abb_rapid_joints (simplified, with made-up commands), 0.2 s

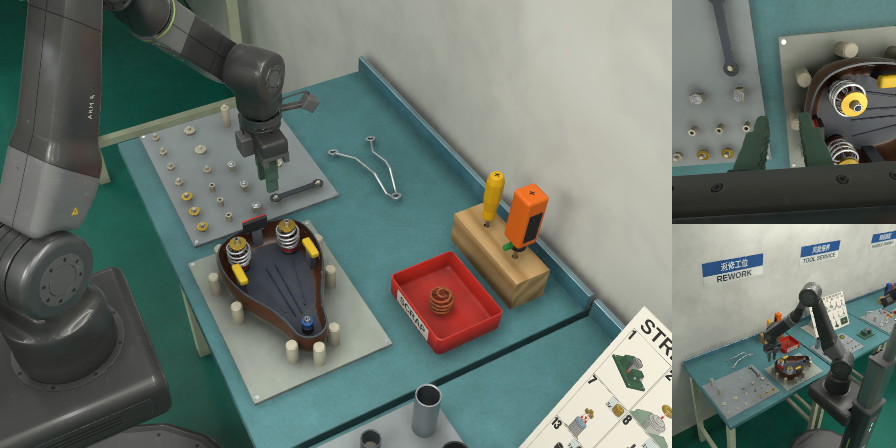R joints -32 39 100 0 42 33, 460 176 139, 0 -1 -100, 0 -100 1, 28. Torso joints 528. Base. Camera 145 -737 1002, 31 63 -72, 89 -45 -1
MoveAbsJ [-32.4,39.0,99.6,-0.3,41.7,32.8], v10, fine, tool0;
g_MoveTo 27.9;
Set_torso [527.9];
Set_base [0.0,0.0,0.0];

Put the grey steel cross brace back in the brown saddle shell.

MoveAbsJ [-33.2,43.2,91.2,-0.3,45.6,33.5], v300, fine, tool0;
Set_base [-0.2,-0.2,0.0];
